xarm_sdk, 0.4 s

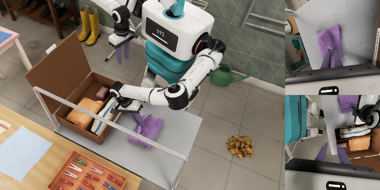R 298 -105 272, 0 0 -100, 100 3 0, 41. L 400 148 42, -17 47 -86, 29 -81 -50, 12. Base. Camera 829 547 1066, -44 -42 -79, -72 69 4
right.set_servo_cartesian([297.6, -104.6, 272.3, 179.9, -0.1, 91.6])
right.set_gripper_position(270)
left.set_servo_cartesian([400.2, 147.7, 41.8, -149.8, 0.2, 19.7])
left.set_gripper_position(82)
base.move(0.0, 0.0, 0.0)

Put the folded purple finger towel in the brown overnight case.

right.set_servo_cartesian([297.7, -104.8, 272.5, 179.8, -0.2, 91.8])
left.set_servo_cartesian([402.6, 141.4, 39.0, -152.4, 0.3, 19.8])
left.set_gripper_position(162)
